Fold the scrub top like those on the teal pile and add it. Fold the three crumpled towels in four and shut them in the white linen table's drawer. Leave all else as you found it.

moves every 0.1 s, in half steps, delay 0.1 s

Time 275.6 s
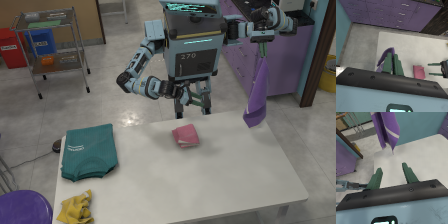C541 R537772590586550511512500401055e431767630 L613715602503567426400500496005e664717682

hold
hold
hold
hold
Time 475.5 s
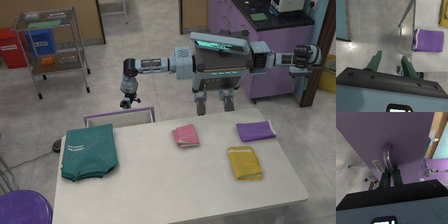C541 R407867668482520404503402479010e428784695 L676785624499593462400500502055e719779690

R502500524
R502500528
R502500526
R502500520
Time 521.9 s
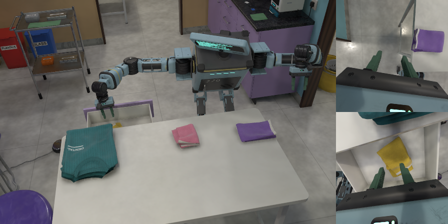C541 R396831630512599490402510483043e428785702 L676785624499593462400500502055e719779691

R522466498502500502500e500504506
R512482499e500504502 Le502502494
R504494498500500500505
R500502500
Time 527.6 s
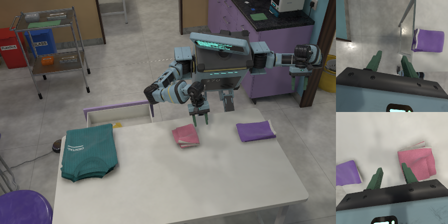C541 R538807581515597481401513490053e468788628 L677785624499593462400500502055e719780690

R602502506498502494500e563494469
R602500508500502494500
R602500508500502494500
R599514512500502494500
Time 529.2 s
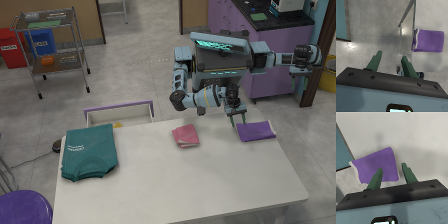C541 R590818590524595481403523492053e506792616 L676785624499593462400500502055e719779690

R516534505
R518538505
R518538505
R512540503
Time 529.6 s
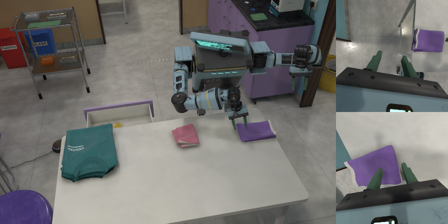C541 R593826591524595481403523493053e508796616 L677785624499593462400500502055e719779690

R506540502
R504534502
R502524500
hold
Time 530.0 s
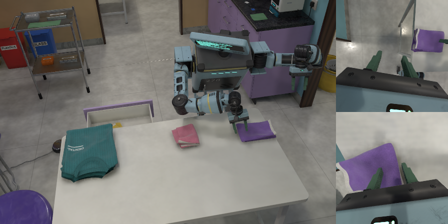C541 R595833592524595481403523493053e508800617 L676785624499593462400500502055e719779690

R500504500
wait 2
R500502500
R500504500
hold
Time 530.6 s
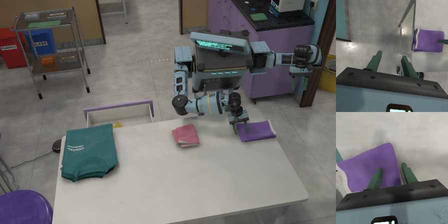C541 R595835592524595481403523493053e508801617 L676785624499593462400500502055e719779690

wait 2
R500502500
hold
R500502500
hold
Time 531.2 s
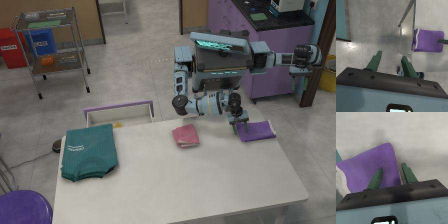C541 R595835592524595481403523493053e508802617 L676785624499593462400500502055e719779690

hold
R500504500
hold
hold
hold
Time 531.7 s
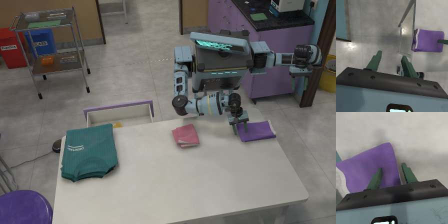C541 R595836592524595481403523493053e508802617 L676785624499593462400500502055e719779690

R500504500
hold
R500504500
hold
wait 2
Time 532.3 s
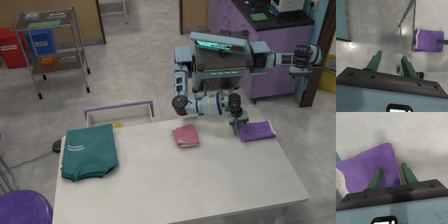C541 R595836592524595481403523493053e508802617 L676785624499593462400500502055e719779690

R500502500
R500504500
hold
hold
R500504500
R500506500
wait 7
R502506500500498500496
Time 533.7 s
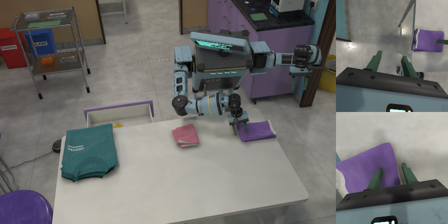C541 R595837592524595481403523493053e508803617 L676785624499593462400500502055e719779690

R504506500500498500492
R506504500
R506504500500500500495
R506504500
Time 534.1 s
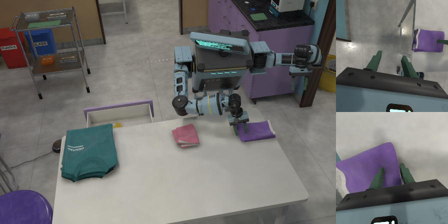C541 R596837592524595481403523492040e509803617 L676785624499593462400500502055e719779690

R506504500500500502495
R506504500
R506504500500500500495
R506504500
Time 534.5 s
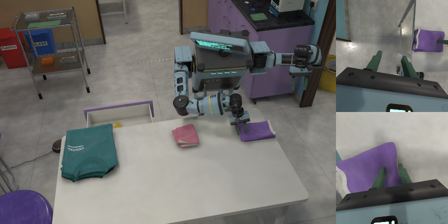C541 R597837592524595481403522492035e510803617 L676785624499593462400500502055e719779690

R504504500502500502495
R504504500e506492498
R504504500500500502494
R504504500500500500500
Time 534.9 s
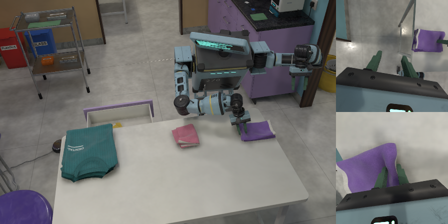C541 R598837592524595481403522492027e511802617 L676785624499593462400500502055e719779690

R504506500500500500494
R506506500
R506506500
hold
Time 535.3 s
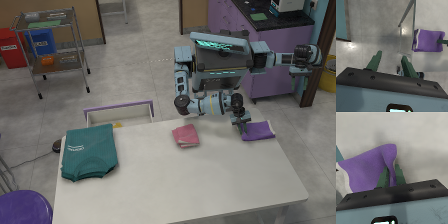C541 R599836592524595481403523492018e511802617 L676785624499593462400500502055e719779691

hold
hold
R502506500500500502492
hold
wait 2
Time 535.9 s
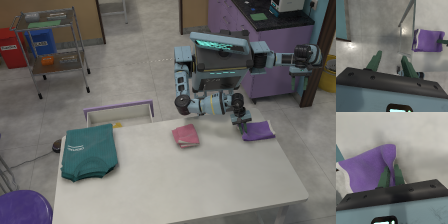C541 R599836592524595480403523492014e512801617 L676785624499593462400500502055e719779691

R498506500502500500493
hold
hold
hold
